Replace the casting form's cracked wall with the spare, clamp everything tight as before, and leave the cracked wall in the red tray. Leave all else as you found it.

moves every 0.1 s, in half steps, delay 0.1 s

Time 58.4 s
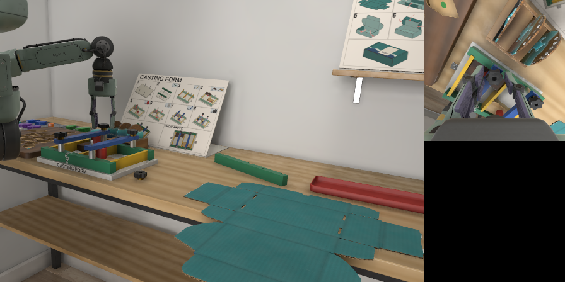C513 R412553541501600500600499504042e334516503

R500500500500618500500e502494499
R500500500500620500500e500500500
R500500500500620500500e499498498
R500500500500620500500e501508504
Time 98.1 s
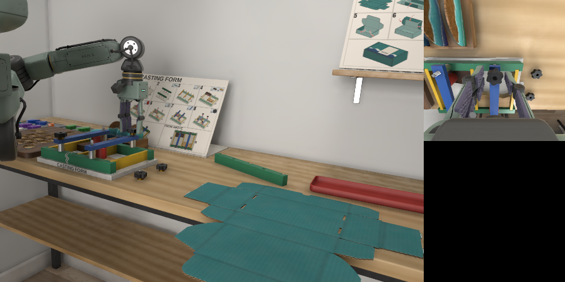C513 R440553526500600500577500436042e354516513

R500500500500622500500e500490497
R500500500500618500500e500500500
R500500500500618500500e499496498
R500502500500620500500e501504502
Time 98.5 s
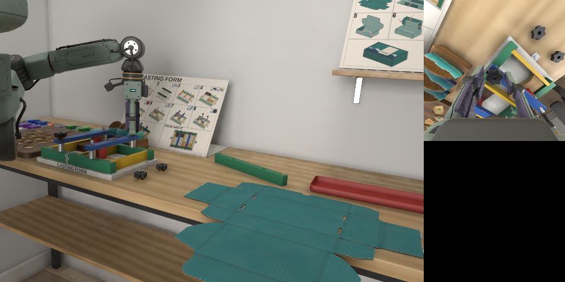C513 R440553526500600499499499400042e354515513

R500500500502620499500e499496498
R500500500500622500500e500508503
R500500500500622500500e499496498
R500500500500622500500e501504502
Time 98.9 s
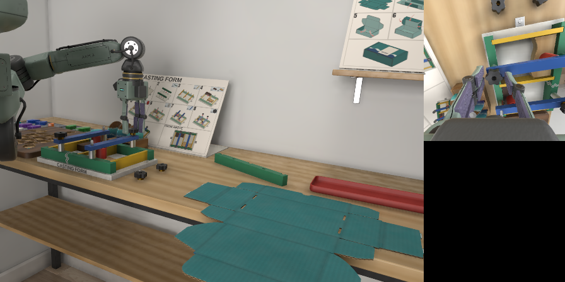C513 R440553526500600500423500436042e354516513

R500500500500620500500e500492497
R500500500500620500500e501504502
R500500500500620500500e499498498
R500502500500622500500e500508503
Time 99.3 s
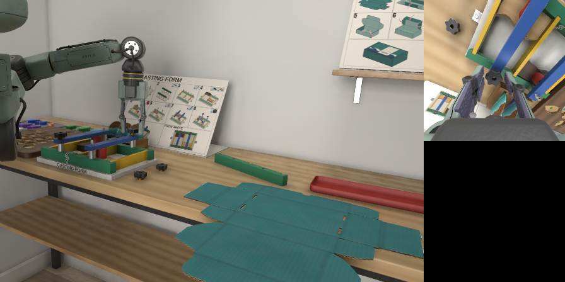C513 R440553526500600500402500519042e354516513

R500500500500610500500e498494497
R500500500499570498500e495486494
hold
R500500500500504500500
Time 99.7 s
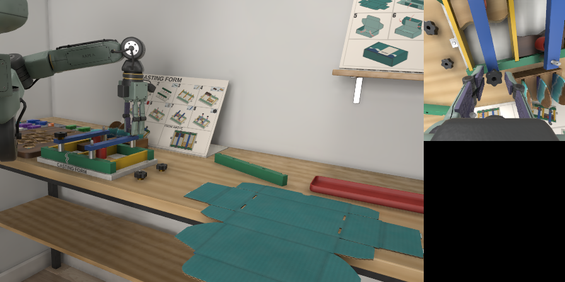C513 R440553526500600500425500566042e354514512

hold
R500500500500498500460
R500500500500494500460
R500500500500482500460
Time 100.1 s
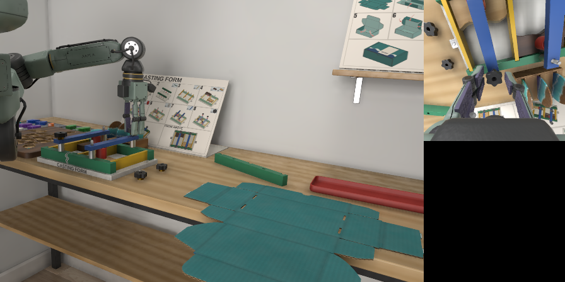C513 R440553526500600500424500565038e354514512

R500500500500442500462e497478490
R500498500500402500500e494462482
R500498500500384500500
R500498500500378500500e497480490
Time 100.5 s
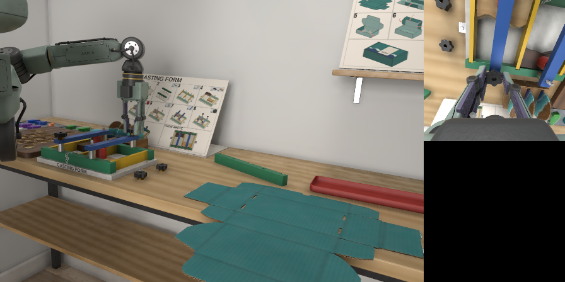C513 R440553526500600500401500511031e353508509

R500498500500378500500e500494497
R500498500501380502500e502496499
R500498500501378502500e501502502
R500498500500378500500
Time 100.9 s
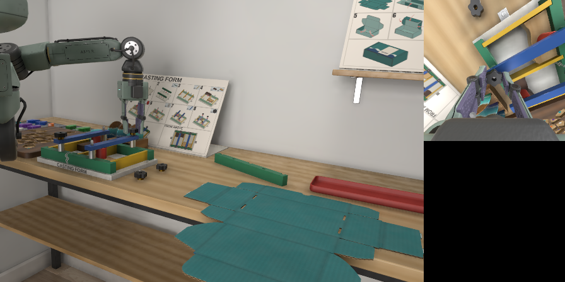C513 R440553526500600500429500430031e352508509

R498496501500380500500e501502502
R498496501498376501500e501500502
R498496501498376501500e501500502
R498496501500378500500e503500500
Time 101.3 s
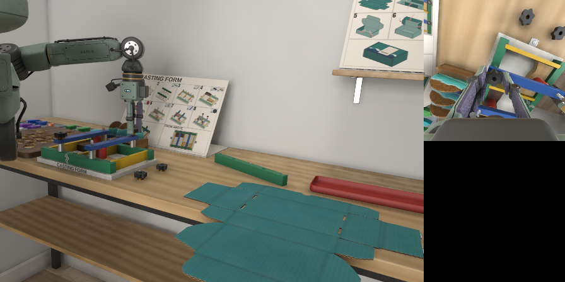C513 R440553526500600500510500400031e352507509

R498496501498380501500e502498499
R498496501498378501500e501502502
R498496501500376500500e502496499
R498496501500376500500e500500500
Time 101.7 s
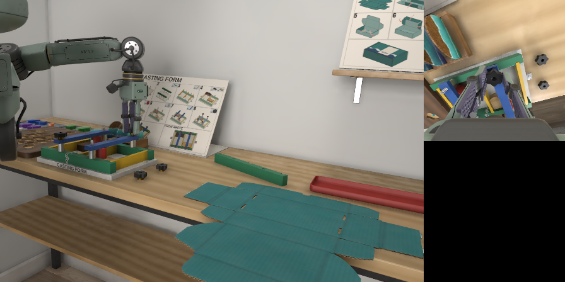C513 R440553526500600500576500435031e352507509

R497494500500378500500
R497494500500380500500e500496497
R497494500500378500500e501502502
R497494500500386500500e501502502
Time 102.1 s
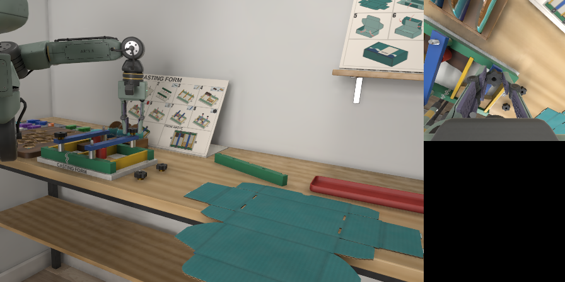C513 R440552526500600501596500529031e352507509

R500498500500430500500
R500502500498472501500
R500500500
hold
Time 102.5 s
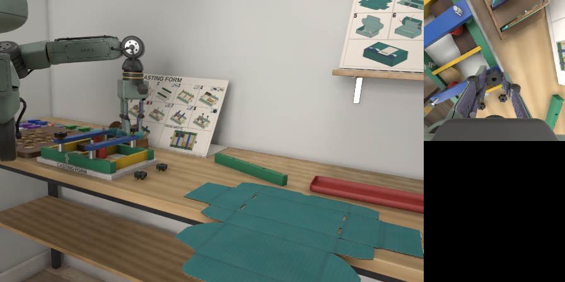C513 R440552526500600500582500558031e353506509

R500496500
R502480499502502499500
R506462498500512500500
R524458495500546500500
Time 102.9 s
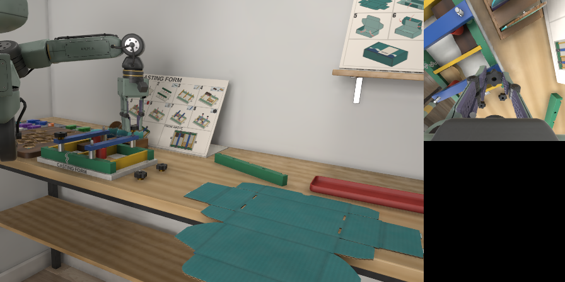C513 R440549526500600501582500557031e353506508

R546466490500584500500e550512522
R560482487500604500500e565522529
R565498486500608500500e567528529
R563514484500610500500e565536529
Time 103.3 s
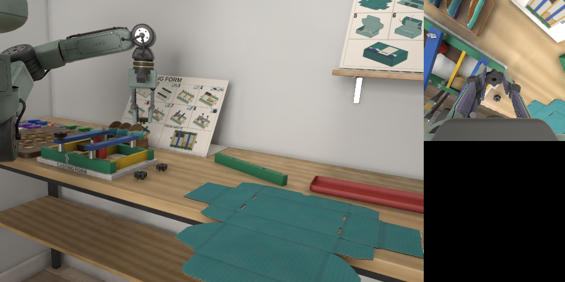C513 R452544524500600500599500489031e366509514

R562526486500610500500e562540526
R558540486502612499500e548522514
R550546490500610497500e537518509
R544548489499610498500e536526511
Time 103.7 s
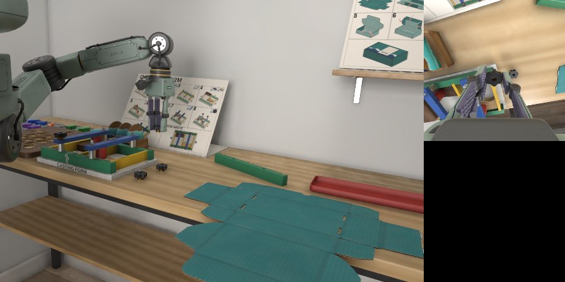C513 R463550521500600500568500427031e375514517

R546554490500612500500e533520507
R543558490502612499500e533524507
R538556491502610499500e533538510
R528560494499592498500e526544511
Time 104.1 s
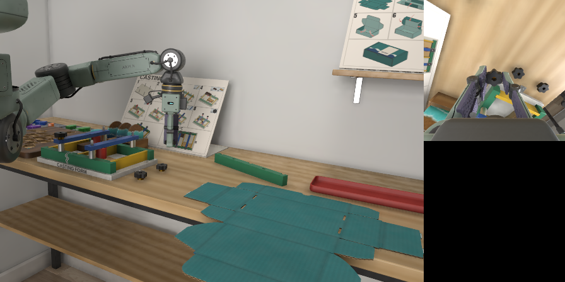C513 R472561519500600500494500400031e383519519

R519562495500568500500
R510552497502538499500
R502536499
R498518501
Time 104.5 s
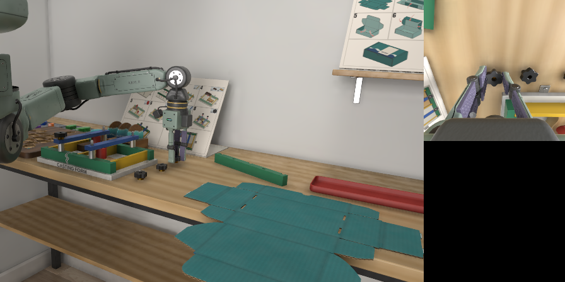C513 R476574518500600500453500412031e387529521

hold
hold
R500500500498500501517
hold
R500500500500500500500
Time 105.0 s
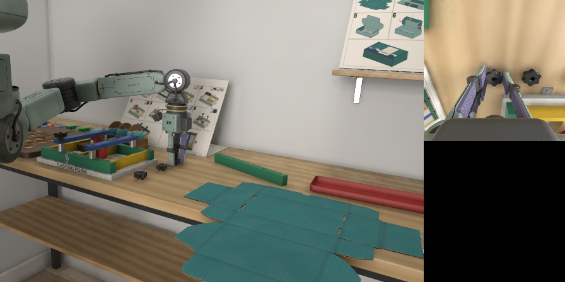C513 R475575519500600500454500411033e387529521

hold
hold
hold
R500496500
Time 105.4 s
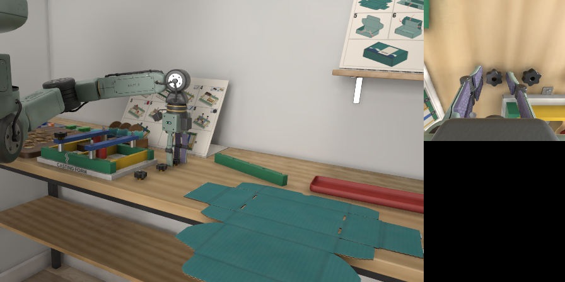C513 R475575519500600500454500411048e387529521

R500480500
R496458498500502500500e496472495
R476438495500508500500e476440488
R451424492500518500500e453436485
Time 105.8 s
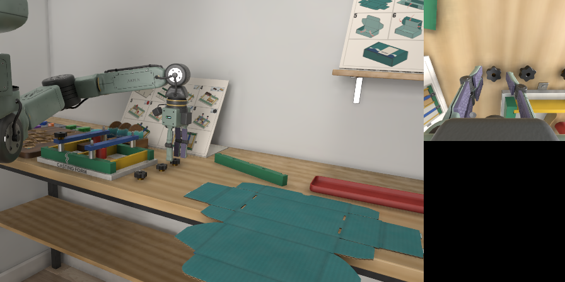C513 R474567518500600500451500413048e385523520

R433424488500532500500e440458488
R423430485500544500500e437480490
R419434486498556501500e431474485
R413440485498568501500e424472480
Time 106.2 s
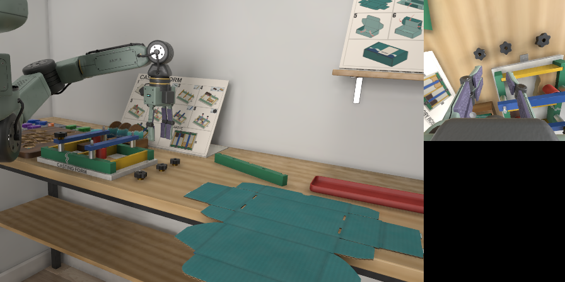C513 R458552515500600500428501431048e371515517

R404456483498576501500e412476474
R400476481498576501500e407488470
R395490482498578501500e399494464
R395498482500576500500e397500458
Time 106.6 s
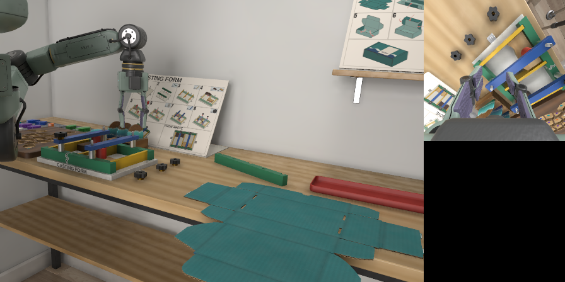C513 R440545512500600500404500472048e357512513

R393500481500576500500e399508454
R394500480500576503500e403506446
R395502482500576503500e404500433
R393502481498576501500e403498418
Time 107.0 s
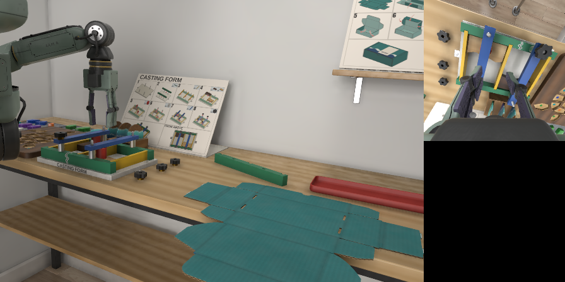C513 R416545507500600501406500534048e330513499

R393502481498574501500e407500410
R401506482498568501500e419508413
R423518485498560501500e440528440
R448530492500548500500e460532460
